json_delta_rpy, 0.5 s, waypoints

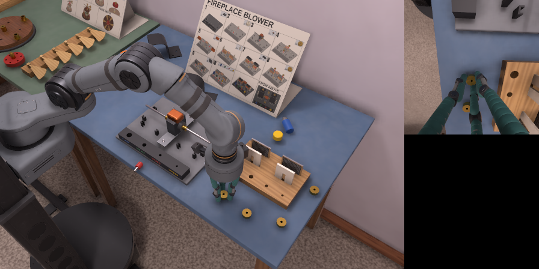R 310 -519 16, 1 0 -100, 71 70 1, 24. Base. Camera -144 -841 940, 49 43 -76, 62 -78 -3

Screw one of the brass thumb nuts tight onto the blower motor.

{"arm": {"position": {"x": 8.3, "y": 63.9, "z": 50.9}, "rotation": {"roll": 0.1, "pitch": 0.1, "yaw": 19.1}, "grip": 0.11}}
